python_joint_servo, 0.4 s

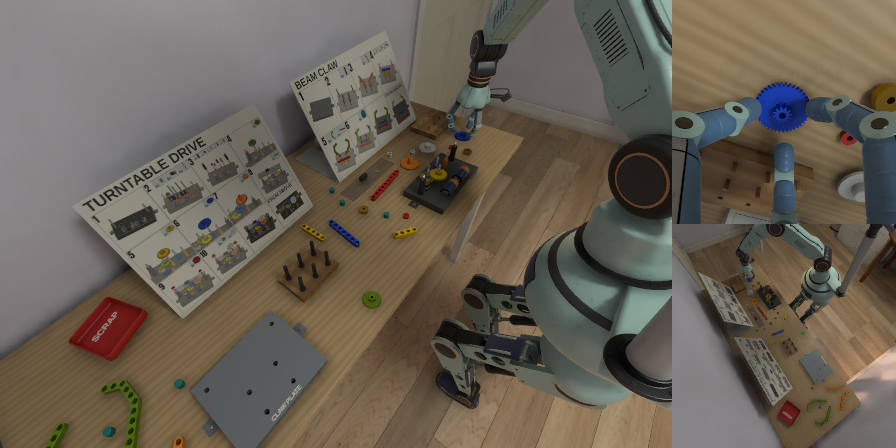R joints 41 42 91 11 40 -134, 387 -366 753, 1 0 -100, 9 100 0, 42, tips 0 -29 147, 25 14 147, -25 15 147. Torso joints 193. Base. Camera 95 562 1355, 46 -46 -76, -76 -65 -6
arm.servo_j([0.714, 0.737, 1.581, 0.195, 0.690, -2.337])
arm.gripper.move(0.042)
arm.move_thumb(0.000, -0.029, 0.147)
arm.move_index(0.025, 0.014, 0.147)
arm.move_middle(-0.025, 0.015, 0.147)
torso.move(0.193)
base.move(0.000, 0.000, 0.000)

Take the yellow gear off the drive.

arm.servo_j([0.711, 0.568, 1.638, 0.172, 0.795, -2.190])
arm.move_thumb(0.000, -0.029, 0.146)
arm.move_index(0.024, 0.014, 0.146)
